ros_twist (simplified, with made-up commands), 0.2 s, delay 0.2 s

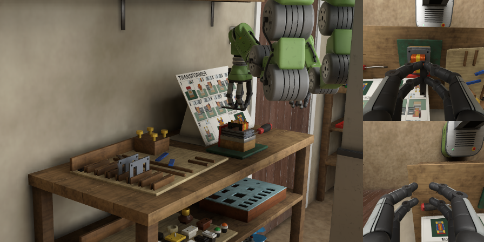R 328 -503 136, 0 0 -100, 0 100 0, 22, tips 19 -19 147, 18 19 146, -18 19 147, -18 -19 146. L 400 -125 177, -1 0 -100, 1 100 0, 1, tips 19 7 145, 18 -9 145, -18 -9 145, -18 10 146. Base. Camera -518 1488 536, 58 -79 -22, -80 -59 2

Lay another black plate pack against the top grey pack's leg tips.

right_twist: {linear: {x: 0.000, y: 0.000, z: 0.000}, angular: {x: 0.00, y: 0.00, z: 0.00}}
right_gripper: {position: 0.022}
right_thumb: {thumb_x: 0.000, thumb_y: 0.000, thumb_z: 0.000}
right_index: {index_x: 0.000, index_y: 0.000, index_z: 0.000}
right_middle: {middle_x: 0.000, middle_y: 0.000, middle_z: 0.000}
right_ring: {ring_x: 0.000, ring_y: 0.000, ring_z: 0.000}
left_twist: {linear: {x: -0.108, y: -0.116, z: -0.054}, angular: {x: 0.01, y: 0.02, z: 0.00}}
left_gripper: {position: 0.000}
left_thumb: {thumb_x: 0.000, thumb_y: 0.000, thumb_z: 0.000}
left_index: {index_x: 0.000, index_y: 0.000, index_z: 0.000}
left_middle: {middle_x: 0.000, middle_y: 0.000, middle_z: 0.000}
left_ring: {ring_x: 0.000, ring_y: 0.000, ring_z: 0.000}
cmd_vel: {linear: {x: 0.000, y: 0.000}, angular: {z: 0.00}}
